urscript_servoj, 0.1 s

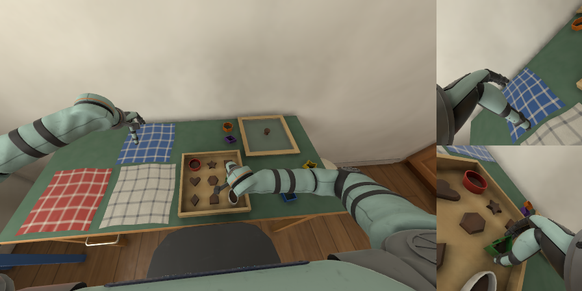R joints 41 38 -73 121 41 -106 119, 367 -81 836, 1 -1 -100, 100 2 1, 42, tips 12 7 105, 18 61 105, 3 62 105. L joints 49 67 -45 116 73 -87 84, 501 252 998, 0 0 -100, -100 0 0, 81, tips 13 10 103, 18 -89 104, 3 -90 105. Torso joints 303. Base. Head -5 50. Camera 104 -6 1423, 59 -6 -81, -9 -100 1
servoj([0.7096, 0.6603, -1.2703, 2.1120, 0.7199, -1.8566, 2.0776]) # right
rq_move(122) # right
set_thumb([0.012, 0.007, 0.105]) # right
set_index([0.018, 0.061, 0.105]) # right
set_middle([0.003, 0.062, 0.105]) # right
servoj([0.8580, 1.1674, -0.7924, 2.0214, 1.2725, -1.5149, 1.4626]) # left
rq_move(0) # left
set_thumb([0.013, 0.010, 0.103]) # left
set_index([0.018, -0.089, 0.104]) # left
set_middle([0.003, -0.090, 0.105]) # left
set_torso([0.303])
set_base([0.000, 0.000, 0.0000])
set_head([-0.0877, 0.8716])

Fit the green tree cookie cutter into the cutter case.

servoj([0.7074, 0.6599, -1.2741, 2.1064, 0.7114, -1.8465, 2.0752]) # right
rq_move(169) # right
set_thumb([0.013, 0.016, 0.104]) # right
set_index([0.017, 0.055, 0.104]) # right
set_middle([0.003, 0.057, 0.104]) # right
set_base([0.000, 0.000, -0.0001])
